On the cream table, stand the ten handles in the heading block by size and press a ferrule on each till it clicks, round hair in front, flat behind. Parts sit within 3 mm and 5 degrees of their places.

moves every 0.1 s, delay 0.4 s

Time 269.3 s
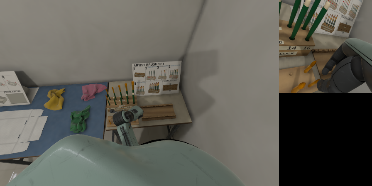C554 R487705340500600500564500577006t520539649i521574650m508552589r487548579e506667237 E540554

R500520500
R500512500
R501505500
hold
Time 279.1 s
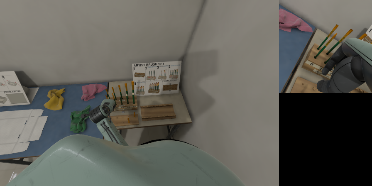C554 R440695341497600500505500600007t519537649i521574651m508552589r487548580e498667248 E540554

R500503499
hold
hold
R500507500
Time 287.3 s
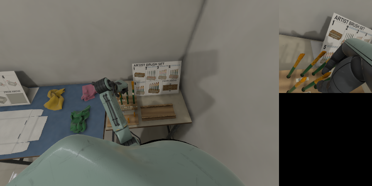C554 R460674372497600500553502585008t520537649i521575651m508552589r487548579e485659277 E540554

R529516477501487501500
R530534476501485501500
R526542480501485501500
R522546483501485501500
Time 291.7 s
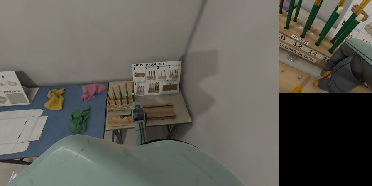C554 R486709352491600501505500600000t519542648i522567651m508553579r486550571e504667236 E540554

R489454518501514500500
R488455520501514500500
R486457522501514500500
R484460525501515500500
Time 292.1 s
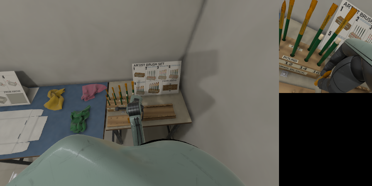C554 R483689356492600505522497598000t519542648i522567651m508554579r486550570e503667246 E540554

R483467526501515499500
R486480522501511499500
R490491516501506500500
R495497508500503500500
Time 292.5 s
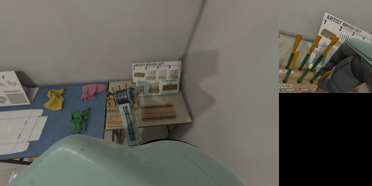C554 R477670366493599509543495590000t519542648i522567651m508554579r486550570e495664265 E540554

hold
hold
hold
R500505500
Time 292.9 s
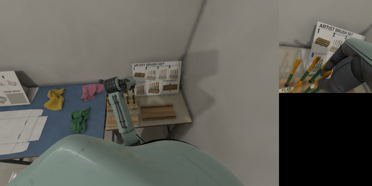C554 R473664373495599510553494584000t519542648i522567651m508554579r486550570e490661275 E540554

R501509500499500500500
R501509500
R501508500
R500507500
R500506500t502506499i500495498
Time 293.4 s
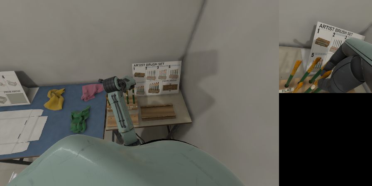C554 R473666373495599510553494585000t519542648i522567651m508554579r486550570e490661274 E540554

hold
hold
R500502500
hold
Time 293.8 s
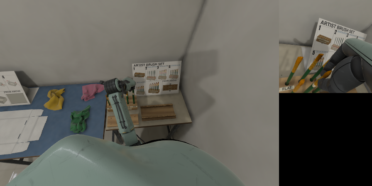C554 R473669373495599509553495584000t519542648i522567651m508554579r486550570e491661273 E540554

hold
R500499499
R500495499
R500493500
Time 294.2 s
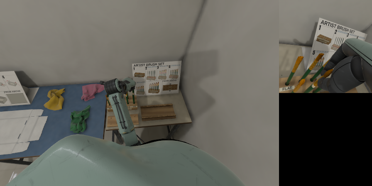C554 R473669374495599509553495584000t520543649i522568651m508554579r486550570e491661273 E540554

R500492500
R500495500
hold
R500500500499500500500
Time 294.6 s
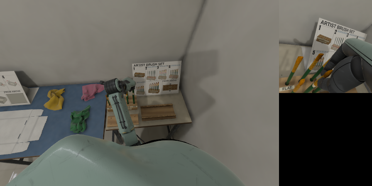C554 R473668373495599509553495584000t520543649i522568650m508554579r486550570e490661274 E540554

hold
hold
R499501500501500499500
R499503500501500498500
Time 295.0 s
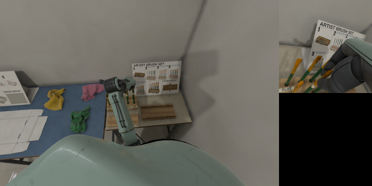C554 R473666373495599509553495584000t520543649i522568650m508554579r486550570e490661275 E540554

R499504499501500497500
R498504499501500497500
hold
hold
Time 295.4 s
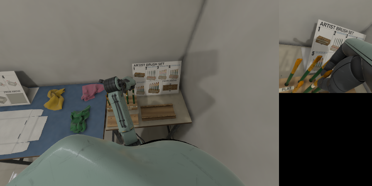C554 R473667373496600509553494585000t520543649i522568650m508554579r486550570e490661274 E540554

hold
R501500500
R501500501
hold
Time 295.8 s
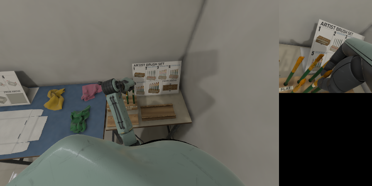C554 R472668373499599510553492584000t520543649i522568650m508554579r486550570e490661273 E540554

R500500500
hold
hold
R500501500
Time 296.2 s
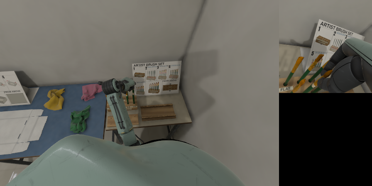C554 R473668373499599510553492584000t520543649i522568650m508554579r486550570e490661273 E540554

R500502499
R500503499
R500504500
hold
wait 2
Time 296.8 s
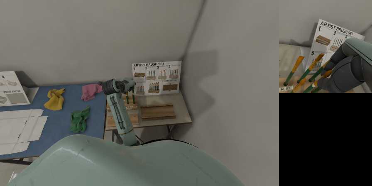C554 R473669373499599510553492584000t520543649i522568650m508554579r486550570e490661273 E540554

R500502499
R500504499
R500505499501500500500
R500505500
R500504500
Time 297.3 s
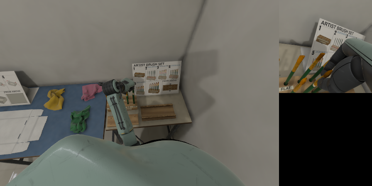C554 R473670373499599510553492584000t520543649i522568650m508554579r486550570e490662272 E540554

R500503500
hold
hold
hold
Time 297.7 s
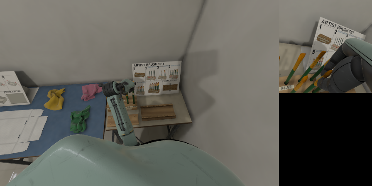C554 R472672373499599511553491584000t520543649i522568650m508554579r486550570e491662271 E540554

Rt500503499i500497499
Rt500501500i500499500
Rt500499500i500501500
hold
Rt500499500i500501500
Rt501499500i500502500
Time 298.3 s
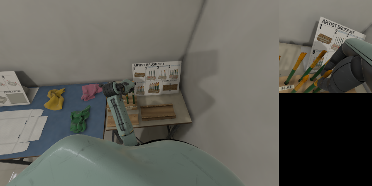C554 R472672373499599511553491584000t520542649i522568650m508554579r486550570e491662271 E540554

Rt500495500i499506500m500500501
Rt500494500i499507500m500500502r500499504
Rt499496500m500500502r500499506
Rt500499500m500498505r500499506
Rm500498505r501499505
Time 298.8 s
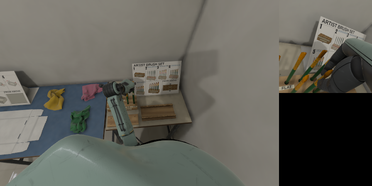C554 R472673373499599511553491584002t520540649i522570651m508554579r486550570e491662271 E540554

Rm500499505
R500496500r500500502
R500488500m500500503
R500476499m500501502
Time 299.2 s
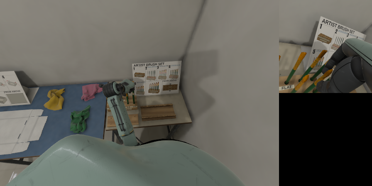C554 R472673373499599511553491584010t520536649i521576651m508552584r486549577e491662271 E540554

R500464498500499499500m500501502
R501461491500495500500
R502466481499489501500
R503480475498485500500
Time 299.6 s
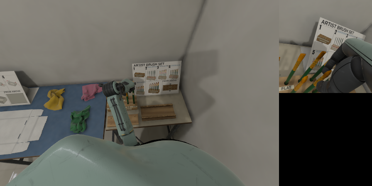C554 R472669373499599511553491584009t520536649i521577651m508552588r486549579e490661273 E540554

R503497475498483500500
R502512479498482501500
R502521482498482501500
R502527484498482501500
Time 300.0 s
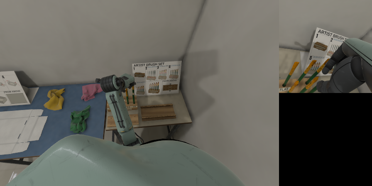C554 R473654367497599511543491590010t520536649i521577651m508553589r486549580e490661275 E540554

R501530485498482502500
R501532485498482502500
R502532485499482501500
R502533485499483501500
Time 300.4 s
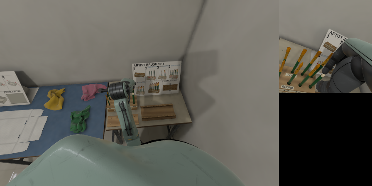C554 R474660358495600507517494598010t520536649i521577651m508553589r486549580e497665263 E540554

R502533486499483501500
R502533486498482501500
R501532486498482501500
R501533486499482501500
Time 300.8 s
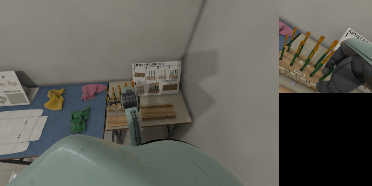C554 R474674351492600502489497599010t520536649i521577651m508553589r486549580e502667250 E540554

R501533486499482501500
R502529487499485501500
R502523490499488501500
R501514494499492501500
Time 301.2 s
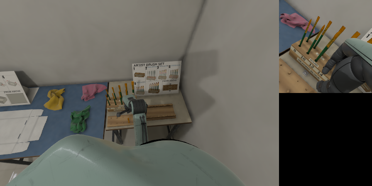C554 R474688345491600497462499593010t520536649i521577651m508553589r486549580e504667241 E540554

R500506497
hold
hold
hold
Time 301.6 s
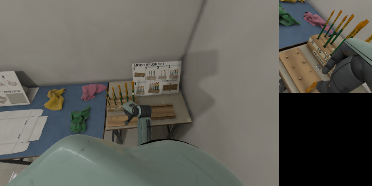C554 R475700340490599494443499582010t520536649i521577651m508553589r486549580e504667238 E540554

R500504501
R500511501
R499519500
R500525499
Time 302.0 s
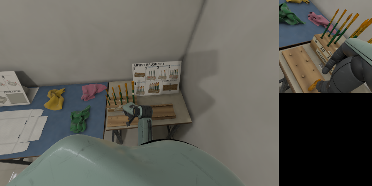C554 R475701339490599493442500582010t520536649i521577651m508553589r486549580e504667238 E540554

R500524499
R500521500
R500515501
R500509500
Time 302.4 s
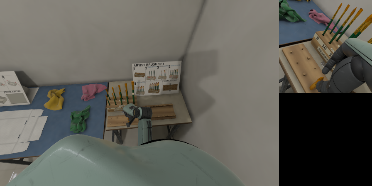C554 R475709339490599493442500582010t520536649i521577651m508553589r486549580e504667237 E540554

R500504500
hold
R501500500
Rt500503500i501496500
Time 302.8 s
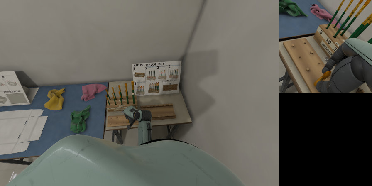C554 R475715339490599493442500582010t520536649i521577651m508553589r486549580e504667236 E540554

R500500500t500506500i501493500
Ri501493500
Rt500505500i501493500
Rt500505500i501493500
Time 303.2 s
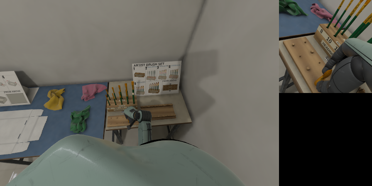C554 R475716339490599493442500582009t520537649i521576651m508553589r486549580e504667235 E540554

Rt500503498i500495498
Rt500506498i500493497m500500496r500500497
Ri501494497
Rt500510498i501492498m500500496r500500496
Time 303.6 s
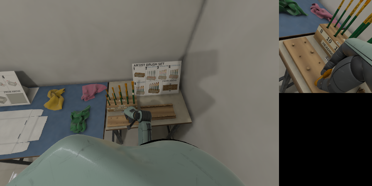C554 R475716339490599493442500582000t520541650i522569652m508553589r486549580e504667235 E540554

Rm500500496r500500497
Rt501508498m500500496r500500497
Rm500500496r500500497
hold
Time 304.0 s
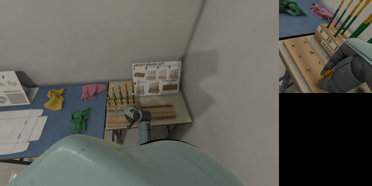C554 R475716339490599493442500582000t520542649i522568651m508553585r486549576e504667235 E540554

R500498500m500500498r500501497
R500491500
R500483501500501500500
R501474504500505500500
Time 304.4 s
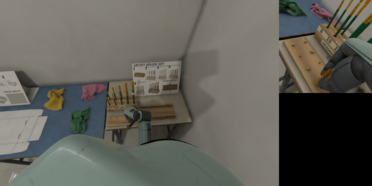C554 R475716339490599493442500582000t520542649i521568651m508553581r486549572e504667235 E540554

R503468509500510500500
R504467512500515500500
R504469514501518500500
R504470515501518500500
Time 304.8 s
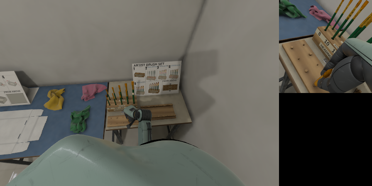C554 R475709340490599494445499584000t520542649i521568651m508553580r486550570e504667236 E540554

R504470515501518500500
R505470515501519500500
R505470515501519500500
R504470515501518500500
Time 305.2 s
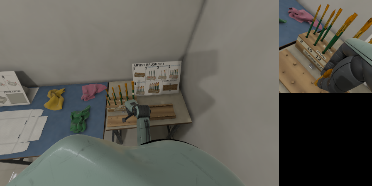C554 R477695346488599498468498595000t520542649i521568651m508553580r486550570e504667239 E540554

R504470516501518500500
R504471516500518500500
R504472516500518500500
R505474518501518500500
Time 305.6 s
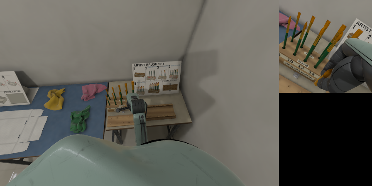C554 R479681353488599503496497600000t520542649i521568651m508553580r486550570e503667247 E540554

R506476520501518500500
R506480523501518500500
R507484525501518500500
R506490523500515500500
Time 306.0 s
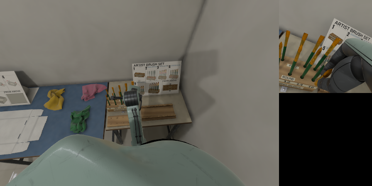C554 R481669361489599507525496597000t520542649i521568651m508553580r486550570e500666259 E540554

R505496519500510499500
R503499510500505499500
hold
hold
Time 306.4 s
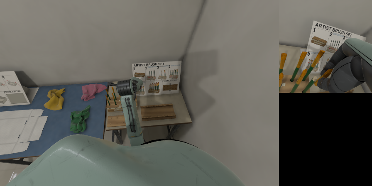C554 R484662371490599511549495587000t520542649i521568651m508553580r486550570e496662272 E540554

R499504500
R498509501499500499500
R498510501
R499508501
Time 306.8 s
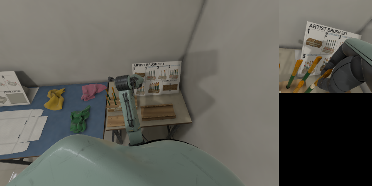C554 R485661374492599511553495585000t520542649i521568651m508553580r486550570e495661275 E540554

R500507500
R500505500
R500503500
hold
